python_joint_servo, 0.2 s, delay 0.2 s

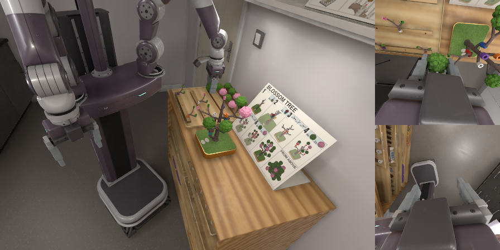R joints 15 -1 21 124 0 36 -14, 323 -257 268, 0 0 -100, 0 -100 0, 94. L joints 34 5 22 119 -4 34 24, 300 361 248, -2 3 -100, 82 -57 -4, 49. Torso joints 771. Base. Camera 788 -317 701, -52 56 -65, 70 71 6
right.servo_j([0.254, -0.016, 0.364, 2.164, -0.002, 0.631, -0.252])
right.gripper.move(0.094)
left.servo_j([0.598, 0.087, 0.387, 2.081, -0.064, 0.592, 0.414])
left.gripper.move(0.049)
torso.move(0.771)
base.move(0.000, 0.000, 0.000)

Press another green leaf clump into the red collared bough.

right.servo_j([0.255, -0.016, 0.364, 2.164, 0.000, 0.631, -0.255])
left.servo_j([0.503, 0.095, 0.380, 2.064, -0.039, 0.610, 0.487])
left.gripper.move(0.039)
